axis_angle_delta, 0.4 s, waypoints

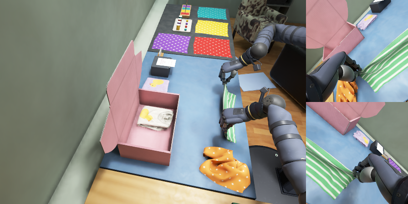R 461 -195 898, 0 0 -100, 100 4 0, 0, tips 16 42 124, 21 52 126, 2 47 125, -12 47 122, -28 49 109. L 469 102 898, 0 0 -100, -98 18 0, 0, tips 14 -41 124, 22 -51 126, 4 -48 125, -13 -47 122, -27 -50 110. Base. Camera 688 649 1588, 14 -66 -73, -98 -19 -1

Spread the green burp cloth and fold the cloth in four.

right position: -2.0 -0.1 4.8; rotation: 0.00 0.38 0.93 0.7; thumb: 0.5 3.8 -2.2; index: -0.3 -2.4 -1.2; middle: 0.3 -1.0 -0.5; ring: 0.0 0.1 0.0; little: 0.0 0.0 0.0
left position: -2.3 0.1 4.8; rotation: -0.08 0.17 0.98 2.5; thumb: 0.7 -3.7 -2.1; index: -0.3 2.2 -1.1; middle: 0.1 1.0 -0.6; ring: 0.0 0.0 0.0; little: 0.0 0.0 0.0
base: 0.0 0.0 0.0
